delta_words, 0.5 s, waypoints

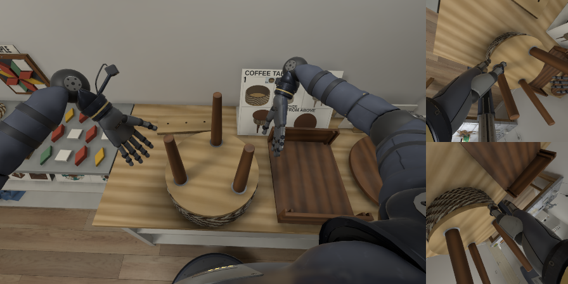R 137 530 418, -86 39 -34, 52 64 -57, 49, tips 68 88 87, 34 146 93, 6 157 98, -23 147 95, -49 124 81. L -160 449 315, 89 27 -37, 22 -96 -15, 48, tips 69 -88 86, 34 -145 95, 6 -157 98, -23 -148 93, -49 -124 82. Base. Head -17 55. Camera 1584, 0 82 57, 100 0 0

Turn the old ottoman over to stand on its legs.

R right 0 close 1t500500500m500499501r501501499l500499501 L right 3 down 37 away 13 tipnear 24 ccw 27 tipleft 5 open 1t500500500i500499500m500500501r500500501l499500500
